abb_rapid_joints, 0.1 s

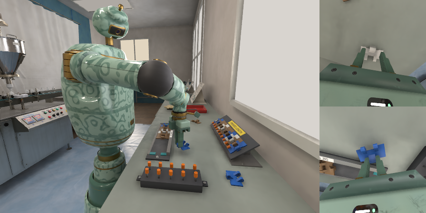R joints 89 28 -108 109 102 -86 -100, 402 -98 51, 1 0 -100, 48 -88 0, 19. L joints 85 77 -104 93 109 -79 -38, 410 491 43, -1 0 -100, -97 -22 1, 42. Torso joints 363. Base. Camera 403 -741 365, -13 97 -21, 99 13 -2
T_ROB_R: MoveAbsJ [89.2,28.4,-107.8,109.0,101.6,-85.6,-100.4], vmax, fine, tool0;
T_ROB_R: g_MoveTo 18.5;
T_ROB_L: MoveAbsJ [85.3,76.9,-103.9,92.6,108.7,-78.6,-38.0], vmax, fine, tool0;
T_ROB_L: g_MoveTo 41.6;
Set_torso [362.6];
Set_base [0.0,0.0,0.0];

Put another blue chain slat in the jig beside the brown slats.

T_ROB_R: MoveAbsJ [87.8,24.5,-107.0,112.8,101.0,-88.3,-117.5], vmax, fine, tool0;
T_ROB_R: g_MoveTo 10.6;
Set_base [0.0,0.1,0.0];
